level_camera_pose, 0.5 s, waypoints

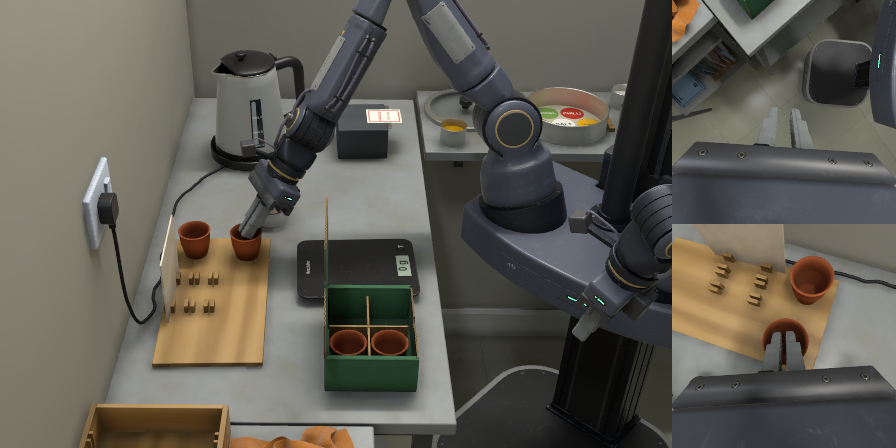R -157 976 1338, -52 82 -23, -40 0 92, 6. L 350 832 919, -22 95 22, 70 0 71, 16. Base. Camera 1046, 0 58 81, 100 -1 0
R461744585448582477460500592006 L588708480478595522570500571016 B500500500

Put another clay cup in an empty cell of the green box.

R461746585448582477460500592025
